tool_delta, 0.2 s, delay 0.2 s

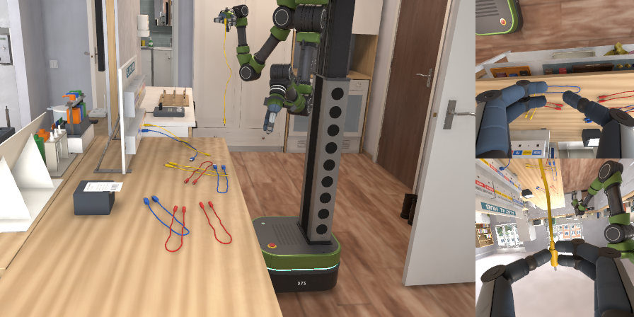R -62 41 2397, -1 27 -96, 100 -2 -2, 5, tips 0 -13 129, 12 8 131, -12 10 131. L 135 423 1613, -17 98 0, -5 0 -100, 21, tips 0 19 129, 12 -18 130, -12 -18 130. Base. Camera 1429, 1 31 95, 100 -5 0

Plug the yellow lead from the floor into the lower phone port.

R498500504500501500495t500505498i500494496m500495497 L500503502500500500501t500500500i500500500m500500500 B512561498
